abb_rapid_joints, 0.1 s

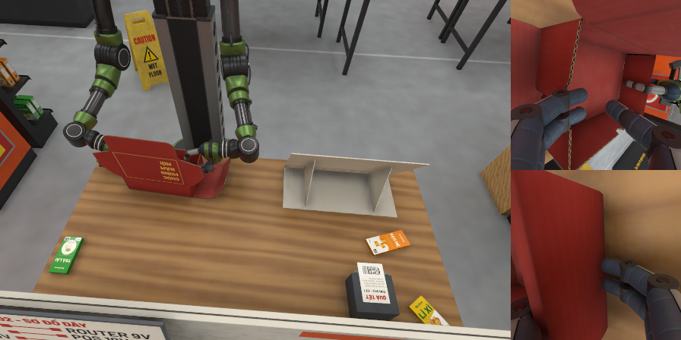R joints 11 5 70 72 -90 70, 488 -114 21, 10 53 -84, -3 -85 -53, 18, tips 0 -21 145, 12 14 146, -12 13 145. L joints 15 10 67 86 -102 72, 506 117 91, 8 -75 -66, -3 -66 75, 19, tips 0 19 145, 12 -17 147, -12 -18 147. Torso joints 723. Base. Camera 1161 383 955, -61 -2 -80, -7 100 2
T_ROB_R: MoveAbsJ [10.7,4.7,70.5,71.8,-90.3,70.1], vmax, fine, tool0;
T_ROB_R: g_MoveTo 17.7;
T_ROB_R: Set_thumb [0.0,-20.9,144.5];
T_ROB_R: Set_index [11.5,14.5,145.9];
T_ROB_R: Set_middle [-11.5,13.4,144.9];
T_ROB_L: MoveAbsJ [14.9,9.7,66.8,85.7,-101.9,71.7], vmax, fine, tool0;
T_ROB_L: g_MoveTo 19.3;
T_ROB_L: Set_thumb [0.0,18.9,145.2];
T_ROB_L: Set_index [11.5,-17.3,146.5];
T_ROB_L: Set_middle [-11.5,-17.6,146.6];
Set_torso [723.1];
Set_base [0.0,0.0,0.0];

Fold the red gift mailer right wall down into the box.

T_ROB_R: MoveAbsJ [11.5,4.7,69.9,73.6,-91.6,69.4], vmax, fine, tool0;
T_ROB_R: g_MoveTo 3.0;
T_ROB_R: Set_thumb [0.0,-15.4,143.8];
T_ROB_R: Set_index [11.5,14.2,145.9];
T_ROB_R: Set_middle [-11.5,13.9,145.5];
T_ROB_L: MoveAbsJ [14.8,10.0,65.8,85.8,-101.8,71.2], vmax, fine, tool0;
T_ROB_L: g_MoveTo 25.8;
T_ROB_L: Set_thumb [0.0,19.0,146.0];
T_ROB_L: Set_index [11.5,-22.6,147.2];
T_ROB_L: Set_middle [-11.5,-25.9,148.8];
Set_base [-0.1,0.1,0.0];
